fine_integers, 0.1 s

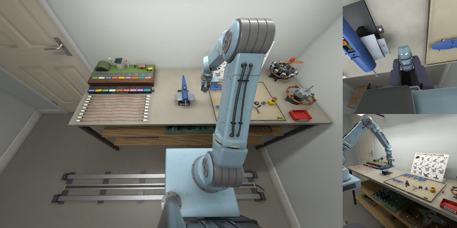R 569 -36 148, -1 0 -100, 0 -100 0, 25. Base. Camera 9 184 722, 53 0 -85, -1 -100 0
56909,-3630,14770,31378,26,-81,2495,0,0,0

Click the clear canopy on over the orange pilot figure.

58744,1655,14770,31395,40,-68,0,0,4,0
